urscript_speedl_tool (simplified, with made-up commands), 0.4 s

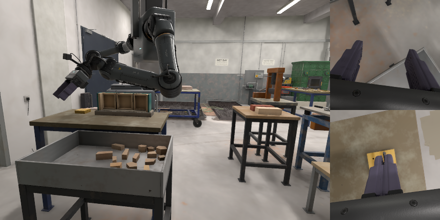R -779 92 1769, -47 88 6, 12 0 99, 3. L -423 85 747, -52 70 -49, -69 0 73, 68. Base. Camera 1141, 0 18 98, 100 -1 0

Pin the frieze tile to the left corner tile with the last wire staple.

right: speedl(in_tool([0.000, 0.001, -0.001, 0.00, 0.00, 0.00]), a=5)
right: rq_move(255)
left: speedl(in_tool([0.000, 0.000, 0.000, 0.00, 0.00, 0.00]), a=5)
left: rq_move(70)
set_base([-0.016, 0.018, -0.024])
